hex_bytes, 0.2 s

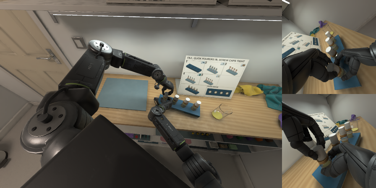R 181 572 399, 3 45 89, 100 0 -3, 31, tips 12 15 105, 20 58 105, 5 59 105, -8 36 47, -18 35 43. L 180 521 407, 0 100 -1, -100 0 5, 21, tips 17 -20 105, 19 -55 105, 5 -51 105, -9 -36 47, -18 -35 43. Base. Head 36 52. Camera 1480, 0 79 61, 100 0 0

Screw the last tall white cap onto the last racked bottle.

8058017CC80080080095B8017EB80480682280180082380A8008008008008008008058007D6800800800B617FB8228068027EA8027FF7E7802800800800800800800800800800800800
